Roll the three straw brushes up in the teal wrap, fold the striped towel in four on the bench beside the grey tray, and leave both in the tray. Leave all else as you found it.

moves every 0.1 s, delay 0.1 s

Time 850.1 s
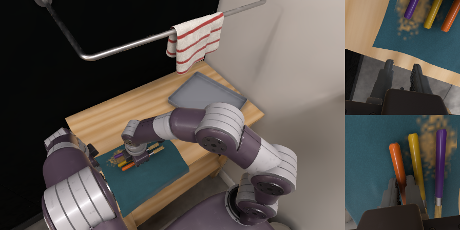C554 R480695332498600505443495582014e531593309 L444685322512598513571500430030e472588269

R500506499499500500510
R500501499500500501507
hold
R501499500500500500500
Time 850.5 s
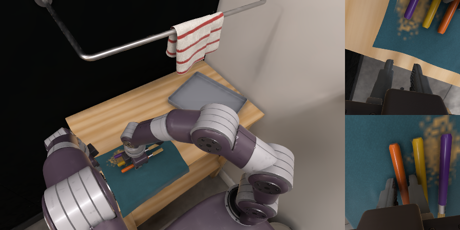C554 R479696332497600505443494582021e530593310 L444685322512598513571500430030e472588269

hold
hold
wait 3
R501500500
hold
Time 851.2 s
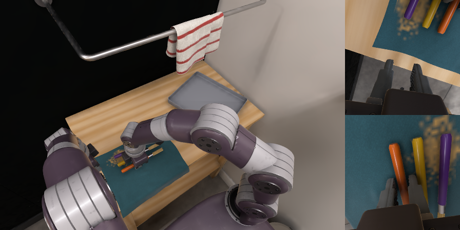C554 R479696332497600505443495582021e530594310 L444685322512598513571500430030e472588269

hold
hold
R503488505 L501499502
R506478512500500500503 L502500505500501501500
R510479524501500501500 L503502511500503503500
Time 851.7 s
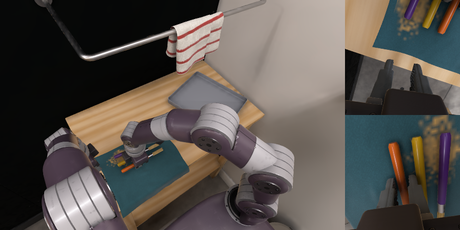C554 R480691335497600505443495582024e532591310 L444685323512598513571501429030e472589270

R514486535 L504504517500505506500
R516495543501501501500 L504505519499506507500
R517501547502501502504 L504506519499506507500
R517504547503500502500 L504506519500507508500
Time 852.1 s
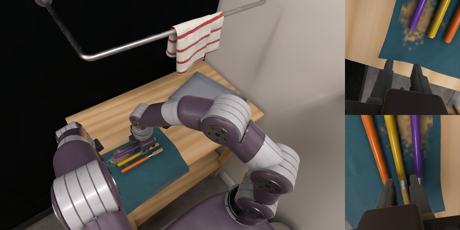C554 R487688352495600506444492583028e537591317 L446688331504599511564506424030e473591276

R518504545503500501500 L504506519500507508500
R515503539503500501500 L504505516500506507500
R512503531503500501500 L503504513500504506500
R507502517 L502502506500502503500
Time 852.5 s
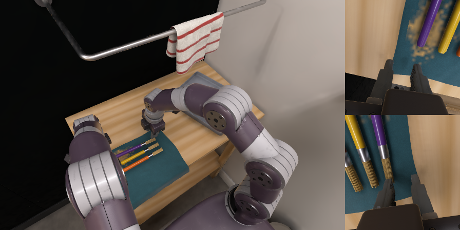C554 R494690369493599509444489582028e539593325 L447690338494599511556512418030e476594280

R502500505501500500503 L501500501500501501500
R500499499
hold
hold
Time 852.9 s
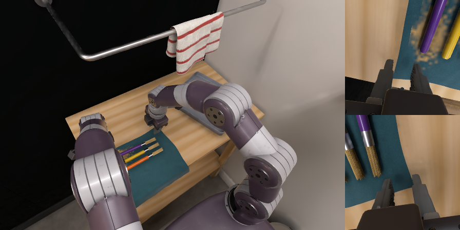C554 R494690371493599510444488582031e539593325 L448691339493599511555512418030e476594281

hold
R498506500495500496500 L499509499495500496500
R496513501491500493500 L497518499491500493500
R496516502493500495500 L497520500492500495500
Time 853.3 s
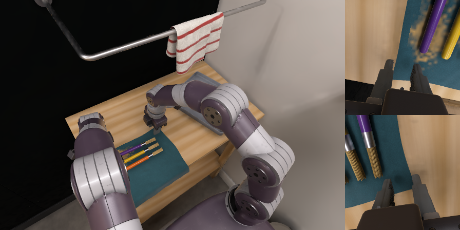C554 R494693371498600503444497583031e535597329 L447694339498600504556504417030e473598285

R498514501497500498500 L499515500
R501507498 L502507497
L502503496500500500500
R501501499
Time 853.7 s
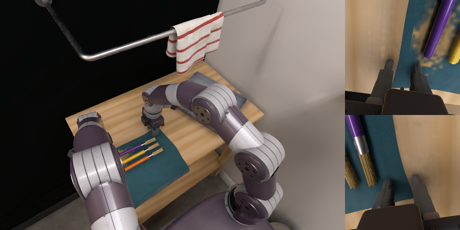C554 R493697371500600500444500583031e534600331 L447698339500600500556500417029e472601288

hold
R500501500500500500489 L500503499500500500490
R501501498 L502503498
R503502496500500500490 L503502496501500500490
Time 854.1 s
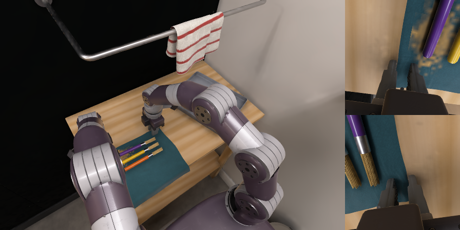C554 R493697371500600500444500583020e534600331 L447698339500600500556500417019e472601288

R504502494 L504502494
R504502494500500500495 L504502494500500500495
R505502494500500500495 L505502494500500500495
R505502494 L504502494
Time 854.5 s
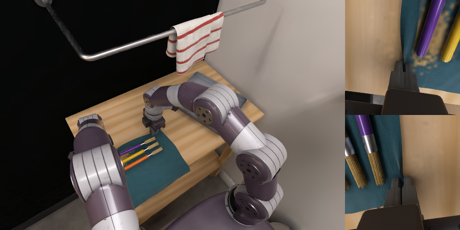C554 R494697369500600500444500583006e535599330 L448698337500600501556501417002e473599286

R504502495 L503502495
hold
hold
hold
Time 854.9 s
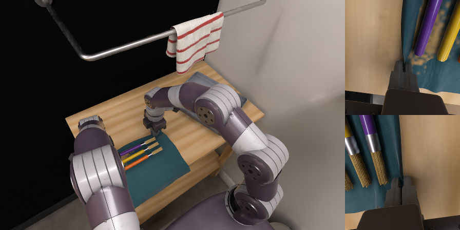C554 R495697368500600500444500583006e535598330 L448698336500600501556501417002e473599286

R497496504504500502500 L497496504504500503500
R492491511508500505500 L493491511508500506500
R487491517511500508500 L488490517510500507500
R486494520512499509500 L486494520511500508500
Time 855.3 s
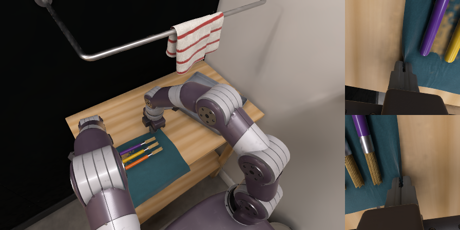C554 R491694374492599512444485582004e536597328 L444695342492599512555515418002e474598284

R485495521512499509500 L484495521513500509500
R486493519512500509490 L487493518512500509500
R495488507509500507500 L495488506509500507500
R505484493506500504500 L505484494505500504500
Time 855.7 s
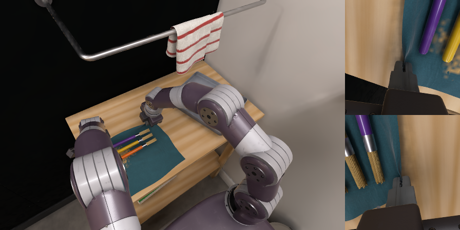C554 R487691380482595526446468578002e538596326 L441692347482595527553532421002e475596282

R511485485 L511485485503500502500
R513491481502500501500 L513491481502500501500
R514497481 L514497481
R514501481 L514501481501500501500
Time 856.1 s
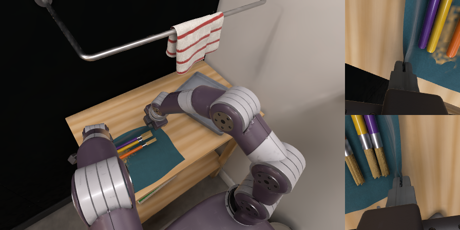C554 R493688372480594529447465577002e543590320 L446689339481594530552535422002e479591275

R514503480501500501500 L514503480
R514504480 L514504480
R512505483 L512506484
R509507488 L509507488500500500500
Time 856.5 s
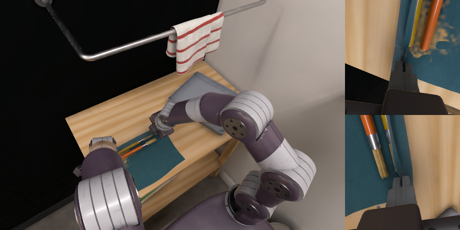C554 R497689365479593530447463577002e547588315 L451691332480593530552536423002e482589269

R506506492 L506505492
R503502496500500500516 L503502496500500500516
L502500498
R501499499
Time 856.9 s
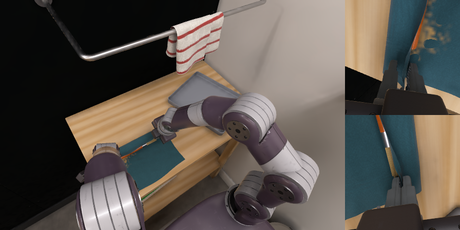C554 R499691363480593530447464577018e547588314 L452692330480593530552537423018e483589268

hold
hold
hold
R501499499
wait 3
R507499490499500500500 L507499490
R515499480498500499504 L515499480498500499504
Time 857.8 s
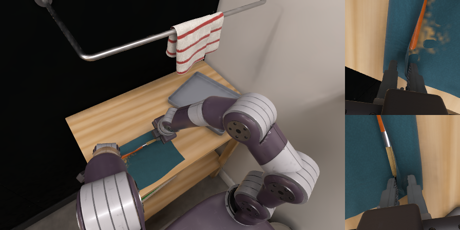C554 R499691363480593530447464577018e548588313 L452692330480593530552536423018e484588267

R522498470494500496500e507497493 L522498470494500495500e506487490
R526498465489500492505 L525497465489500491504
R527498462486500490500 L526497464486500489500
R526499463485500489503 L526498465485500489504
